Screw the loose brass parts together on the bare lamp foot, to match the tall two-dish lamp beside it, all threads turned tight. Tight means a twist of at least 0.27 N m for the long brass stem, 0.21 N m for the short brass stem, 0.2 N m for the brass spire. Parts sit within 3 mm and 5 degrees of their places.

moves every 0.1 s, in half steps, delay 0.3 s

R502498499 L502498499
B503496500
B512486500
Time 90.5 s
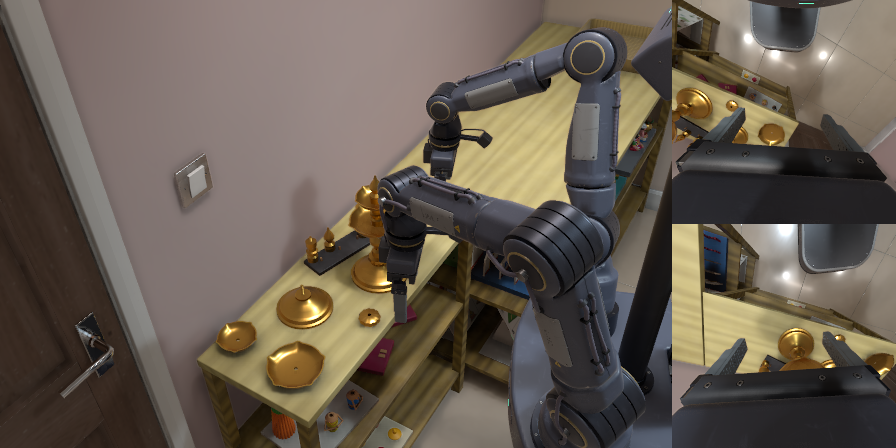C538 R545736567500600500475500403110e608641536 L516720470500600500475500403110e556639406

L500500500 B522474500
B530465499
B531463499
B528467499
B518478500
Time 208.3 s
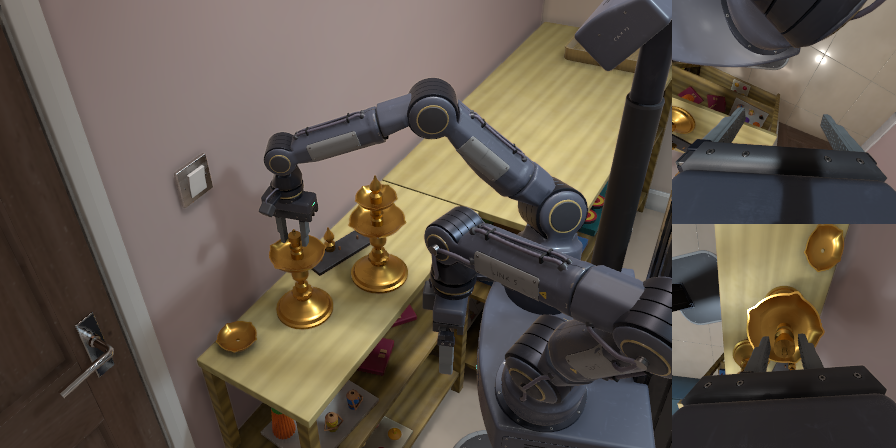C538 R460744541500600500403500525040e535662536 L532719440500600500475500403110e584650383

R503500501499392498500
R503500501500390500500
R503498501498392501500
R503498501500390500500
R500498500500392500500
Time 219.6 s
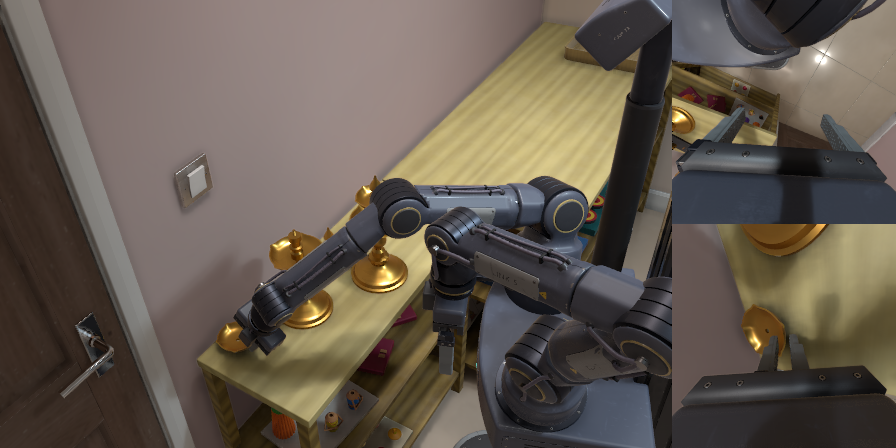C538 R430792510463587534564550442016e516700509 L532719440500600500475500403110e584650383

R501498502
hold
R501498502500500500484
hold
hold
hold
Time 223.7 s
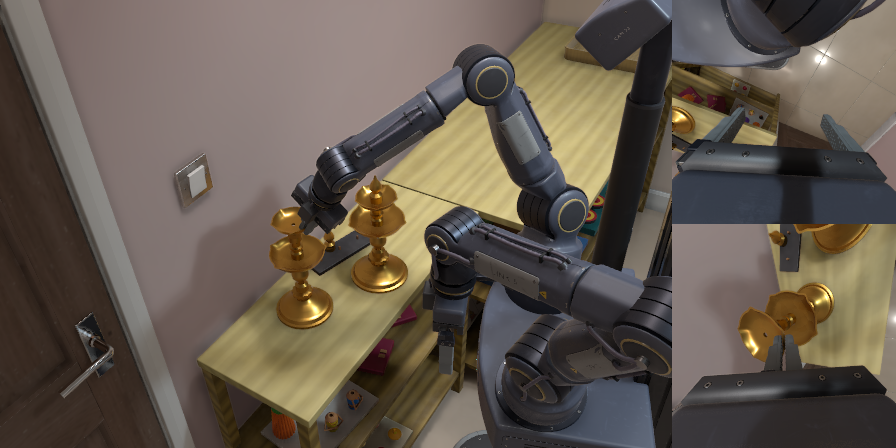C538 R467730535463587534564550442004e557644532 L532719440500600500475500403110e584650383

R503514501
R503514501
R503514501
hold
hold
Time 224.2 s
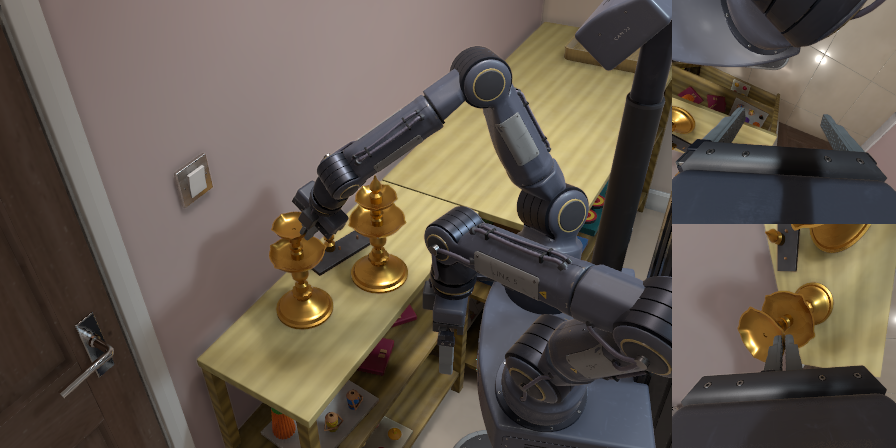C538 R467734534463587534564550442004e555645531 L532719440500600500475500403110e584650383

hold
R502498499500500500540
R502498499500500500540
R503498501501500502540
R503498501501500502536
hold
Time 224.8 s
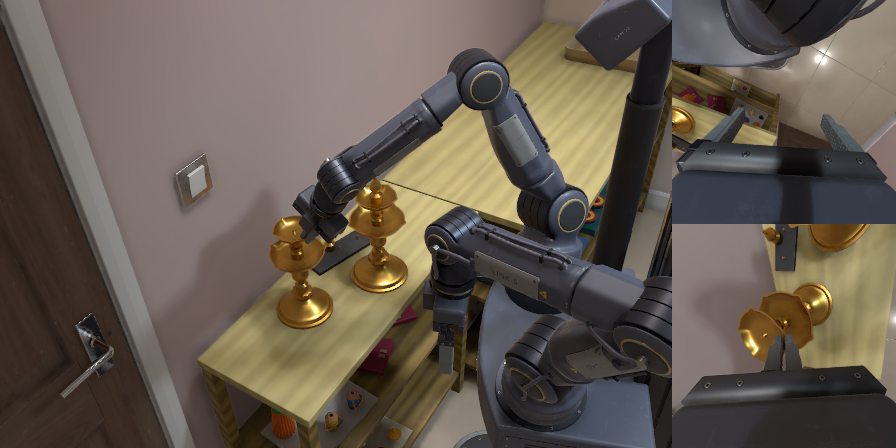C538 R467736534464587534564550442010e555646531 L532719440500600500475500403110e584650383

hold
R503498501
R508488497
R512476492
R516466495499498498500
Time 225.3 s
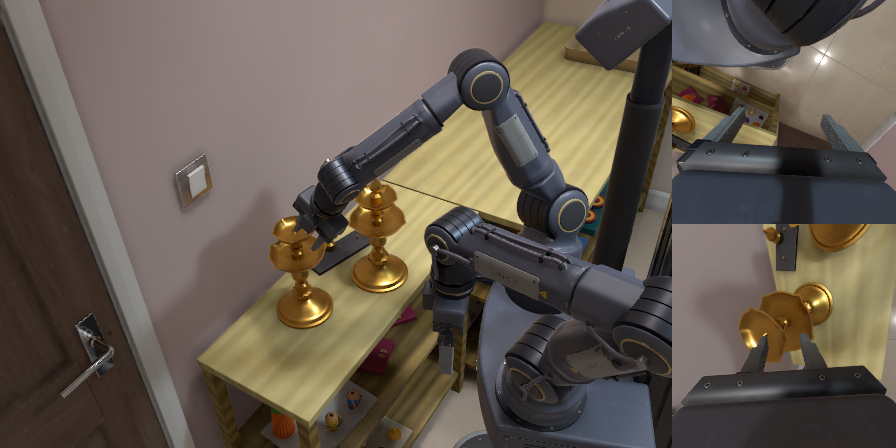C538 R467736534463586534564550442046e555646531 L532719440500600500475500403110e584650383

R517460501498498497500
R510462527495500496500
R500472555495500496500
R488484580494498494500
R480492593493496493500
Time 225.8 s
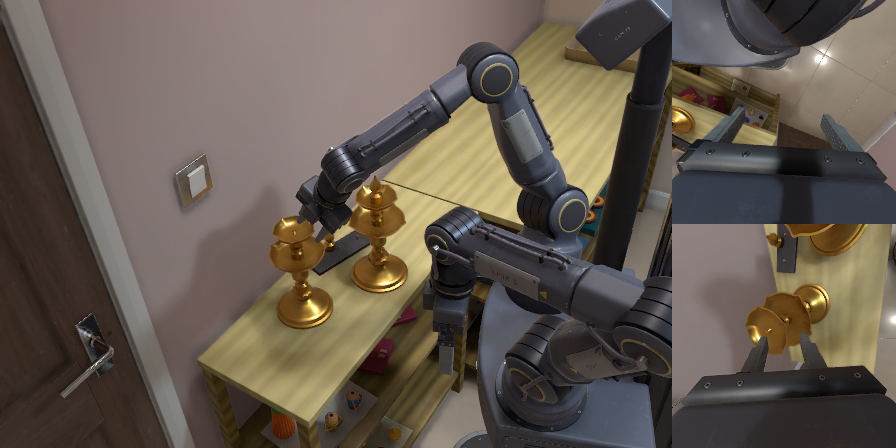C538 R470728535464588532565548442046e560643534 L532719440500600500475500403110e584650383

R476502602492496491500
R480514600491496489500
R490536590491496489500
R502556583491496489500
R514570575490496488500
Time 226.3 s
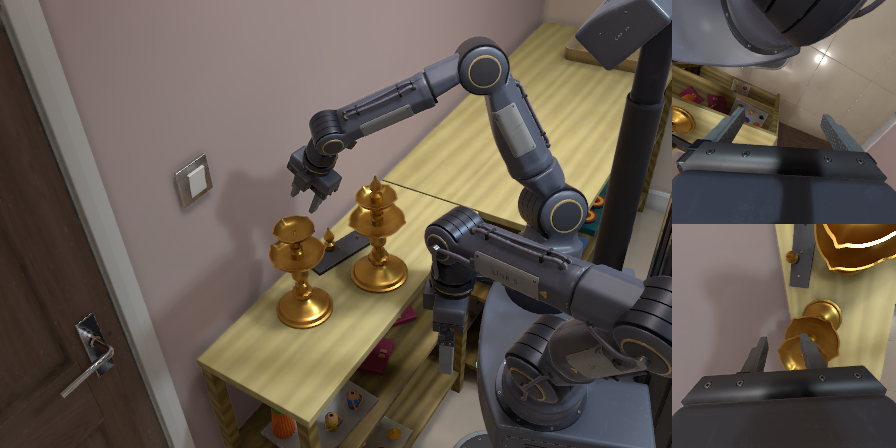C538 R465727559471592525570539440046e556647546 L532719440500600500475500403110e584650383

R522576567488496486500
R528580561487496484500
R529582558487494484500
R529586555486494483500
R529584548488494482500
